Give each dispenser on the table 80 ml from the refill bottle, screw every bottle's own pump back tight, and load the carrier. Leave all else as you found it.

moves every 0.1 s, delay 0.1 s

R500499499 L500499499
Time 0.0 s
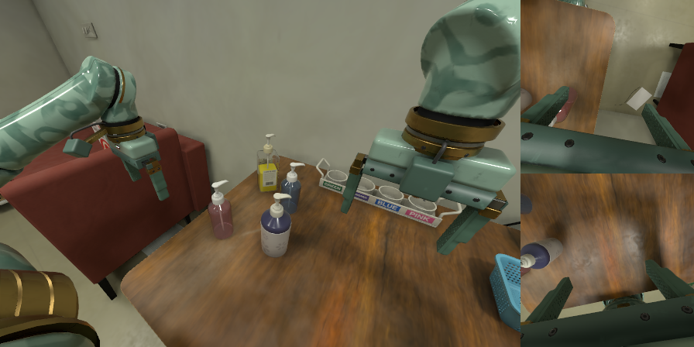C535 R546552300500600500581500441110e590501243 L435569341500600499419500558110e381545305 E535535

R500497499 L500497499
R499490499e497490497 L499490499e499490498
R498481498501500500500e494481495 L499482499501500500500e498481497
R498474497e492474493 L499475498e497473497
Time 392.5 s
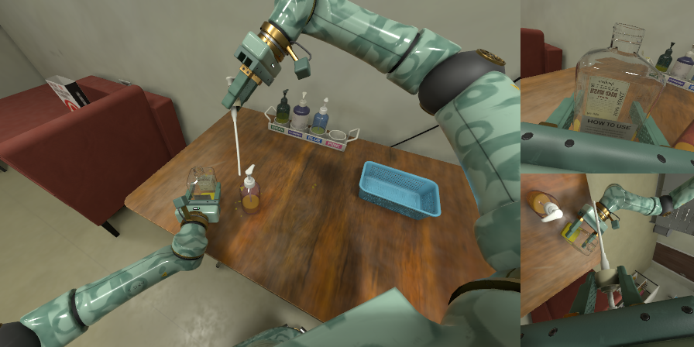C548 R480550350438573471475446419031e574531330 L456619350498513599600500502072e405595250 E480548

R451501490530470514500
R455502491528473513500
R466502493522480510500
R478502496514487506500
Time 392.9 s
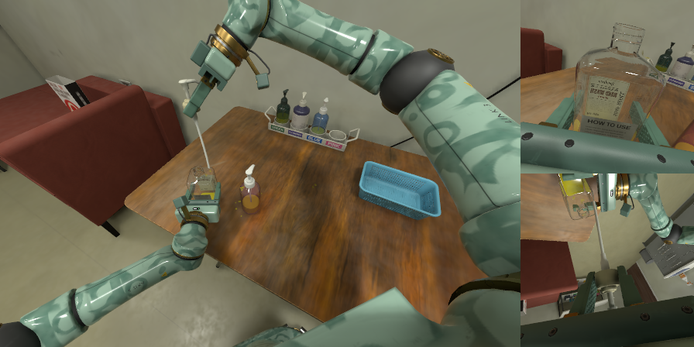C548 R459551346435571475522486403031e560532332 L457619350498513599600500502072e405595250 E480548

R490501499507494503500
hold
R500500499
hold
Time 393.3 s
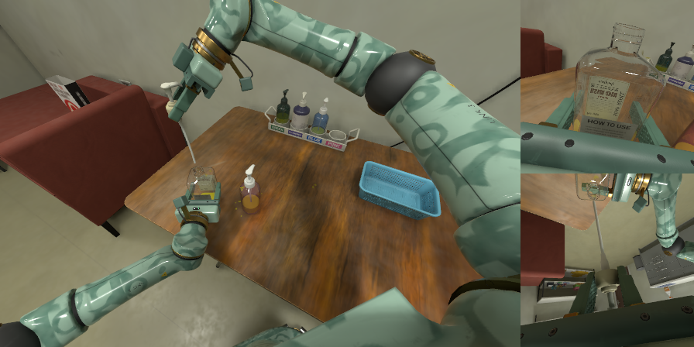C548 R453551345434571476534500406031e555532332 L456619350498513599600500502072e405595250 E480548

hold
R502501500
R503503500
R504506500
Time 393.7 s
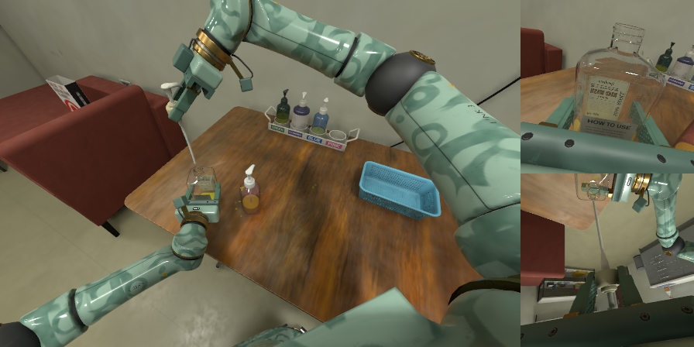C548 R454551345434571476534500406031e556533332 L456619350498513599600500502072e405595250 E480548

R504509500
R503512501
R502515500
R501522499
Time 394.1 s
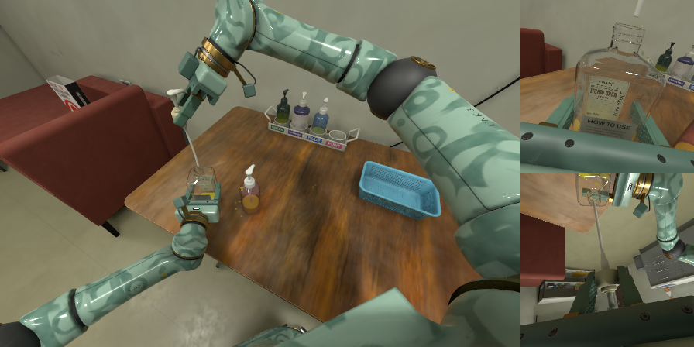C548 R455556345434571476534500406031e557536332 L456619350498514599600500502072e405595250 E480548

R500530499
R500538499
R501544499
R501546499
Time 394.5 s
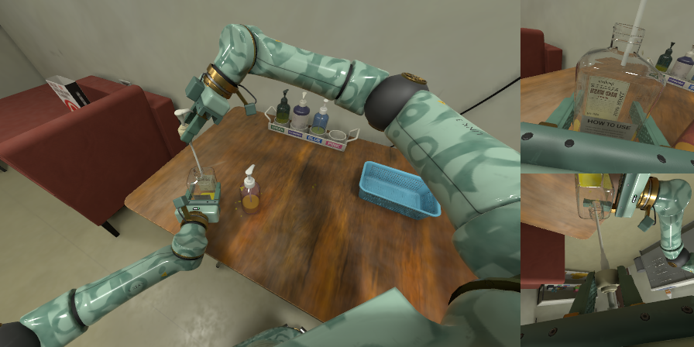C548 R455570345434571476534500406031e559544332 L456619350498514599600500502072e405595250 E480548

R501543499
R501533499500500500500
R501521500
R500510500
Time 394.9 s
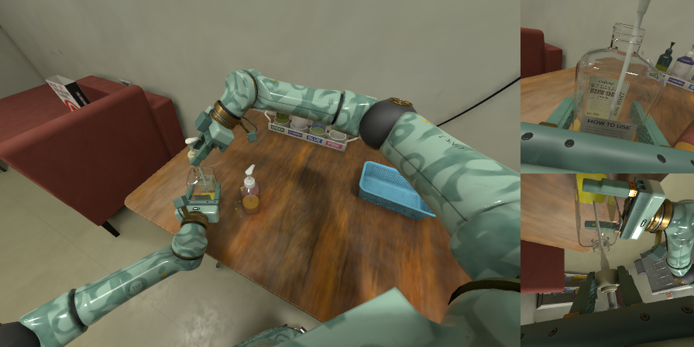C548 R455586345434571476534500406031e559552331 L456619350498514599600500502072e405595250 E480548

hold
hold
hold
R500499499
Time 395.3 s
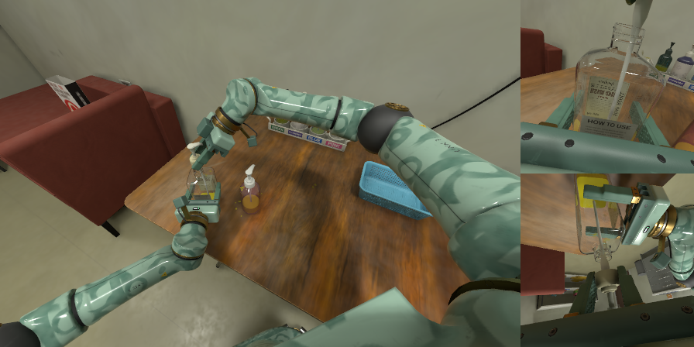C548 R455588345434571476534500406031e559552331 L456619350498513599600500502072e405595250 E480548

R498500498
R497501498
R497503499
R498504499
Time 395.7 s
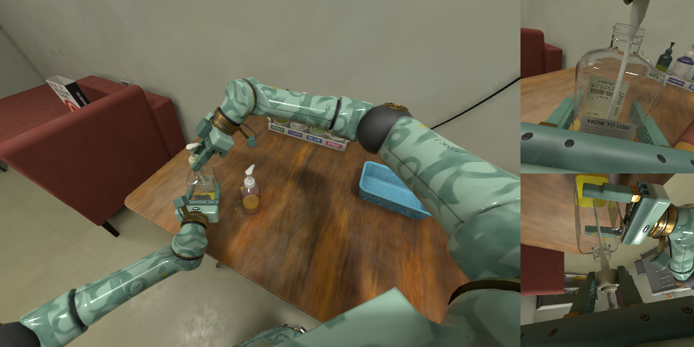C548 R454588345434571476534500406031e558553331 L456619350498513599600500502072e405595250 E480548

R499504499
R500505499500500501500
R500505499
R500505499
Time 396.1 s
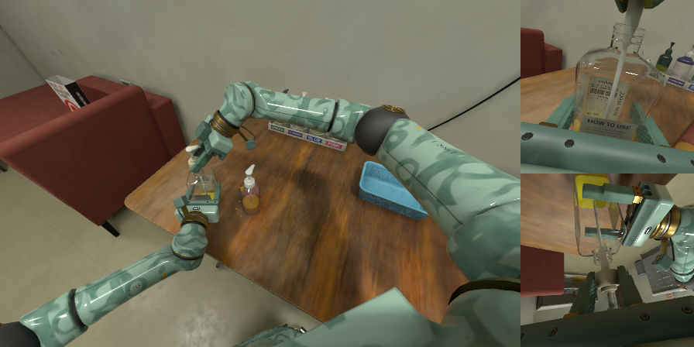C548 R454590345433571476534500406031e558554330 L456619350498513599600500502072e405595250 E480548

R500505500
R500505500
R501505499
R501505499
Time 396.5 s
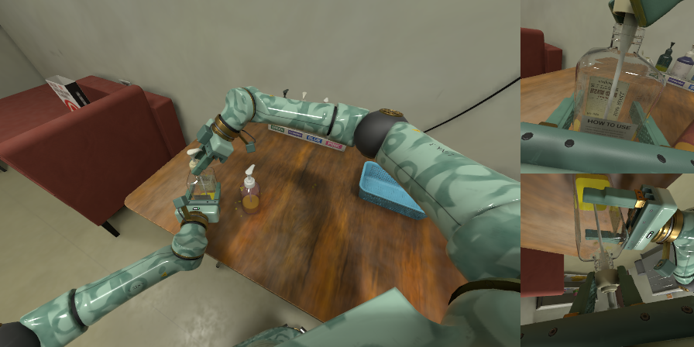C548 R454593345433570476534500406031e558556330 L456619350498514599600500502072e405595250 E480548

R500505499
R500505500
R500505499
R500499499
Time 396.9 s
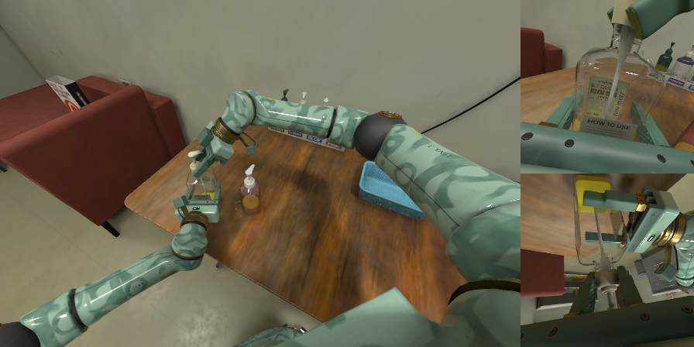C548 R454594345433570476534501406031e558556330 L456619350498514599600500502072e405595250 E480548

R500499499
hold
hold
hold
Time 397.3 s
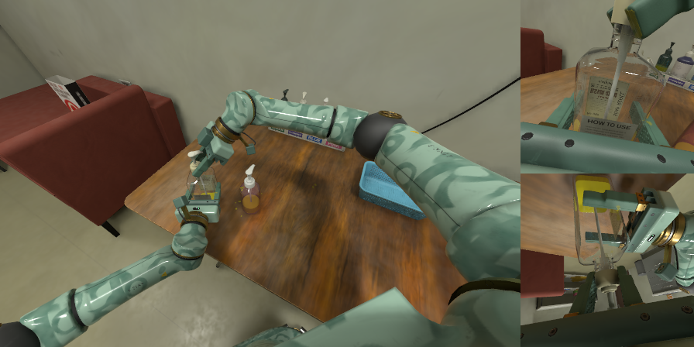C548 R454594345433570476534500406031e558556330 L456619350498514599600500502072e405595250 E480548

hold
R500500499
R501501498
R501502497
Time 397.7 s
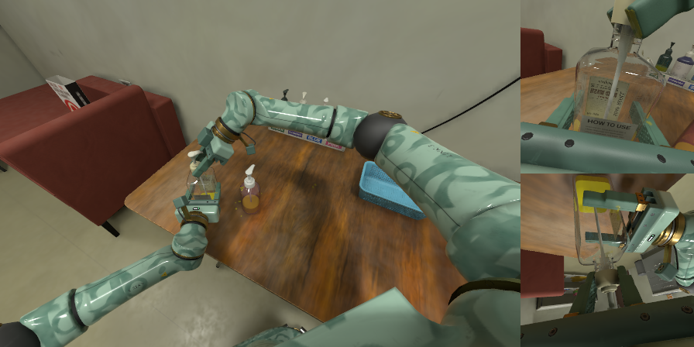C548 R454594345433570476534500406031e558556330 L456619350498513599600500502072e405595250 E480548

R500502498
R499503499
R499503501
R499502501
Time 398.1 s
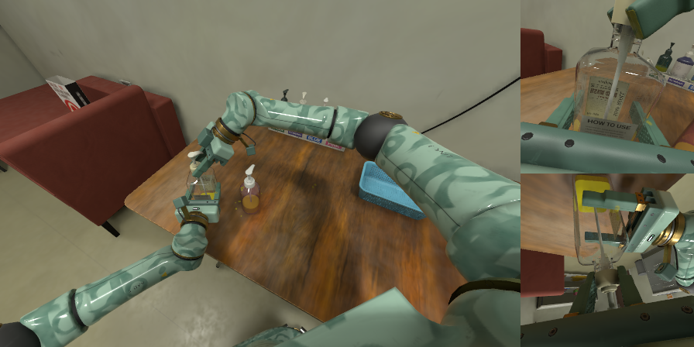C548 R453594344433570476534501406031e558556330 L456619350498514599600500502072e405595250 E480548

R499502501
R500502501
R501502501
R502502500
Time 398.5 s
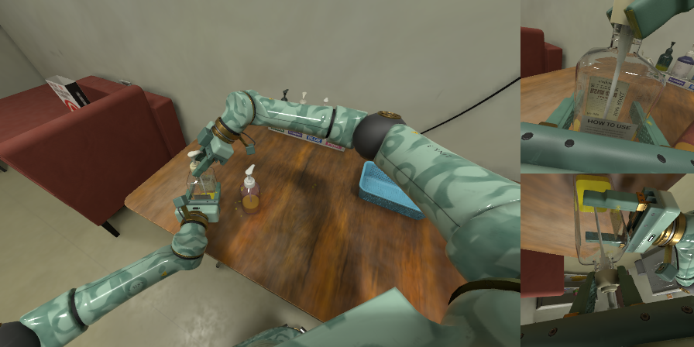C548 R453594345433570476534500406031e558556330 L456620350498514599600500502072e405595250 E480548

R502502498
R502502497
R501502497
hold
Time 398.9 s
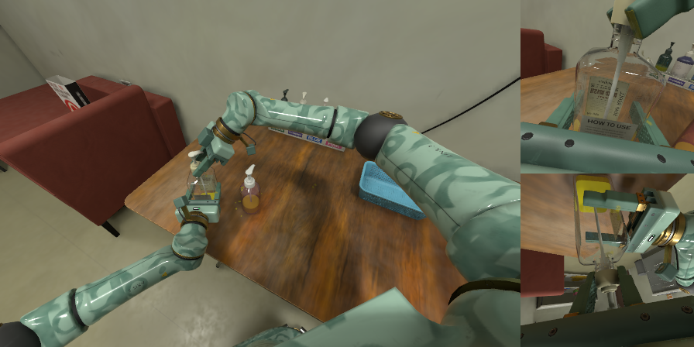C548 R454594345433570476534501406031e558556330 L457619350498513599600500502072e405595250 E480548

R500503498
R499503499
hold
R500502500
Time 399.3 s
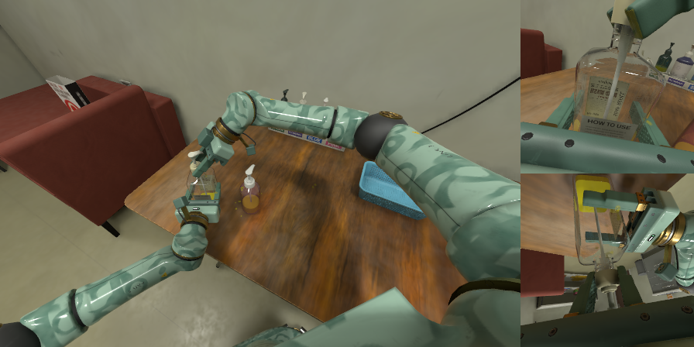C548 R453594345433570476534501406031e558556330 L456619350498513599600500502072e405595250 E480548

hold
hold
hold
R501503499
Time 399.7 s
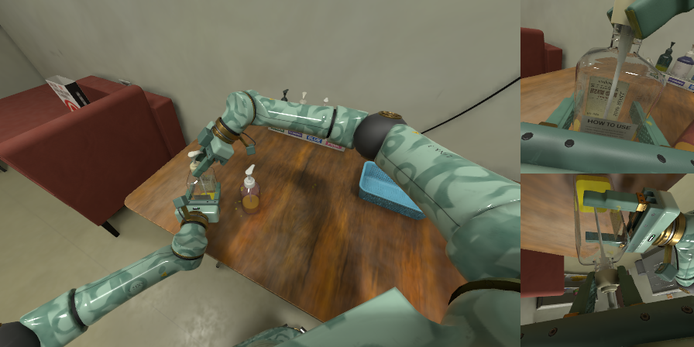C548 R454594345433570476534501406031e558556330 L456619350498514599600500502072e405595250 E480548

hold
R500503499
hold
hold
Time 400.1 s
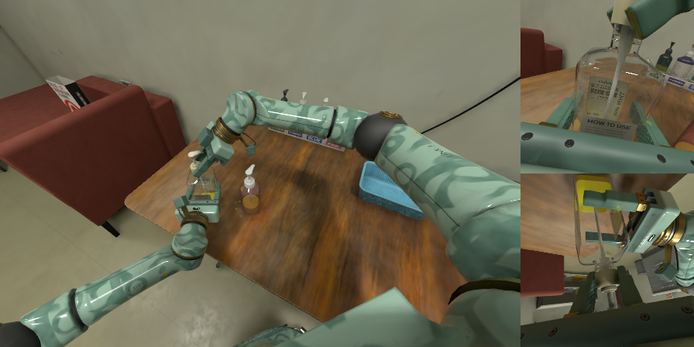C548 R454594345433570476534501406031e558556330 L456619350498514599600500502072e405595250 E480548

R500504499
R500504500
R500503500
R501503499
